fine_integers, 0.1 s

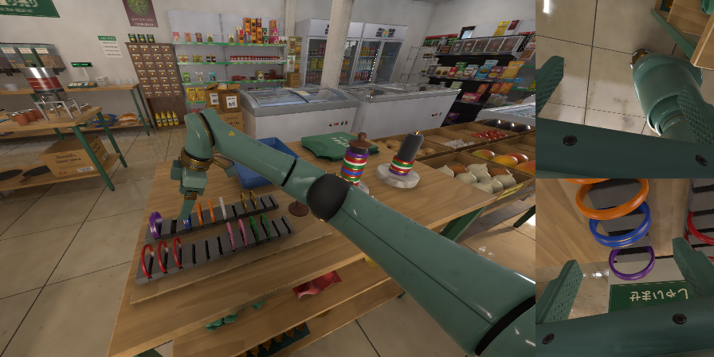R 631 58 109, 11 43 -90, -99 -2 -13, 87. L 433 378 230, -1 0 -100, 0 -100 0, 110. Base. Head -20 34. Camera 219 -30 420, 78 -28 -56, -34 -94 0
63065,5793,10893,-19801,18787,3125,8729,43296,37849,22984,31394,8,-118,11000,0,0,0,-3434,5909

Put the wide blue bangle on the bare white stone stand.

63125,5811,10424,-19801,18777,3105,8729,43302,37857,22967,31393,8,-123,11000,-13,-2,1,-3426,5909
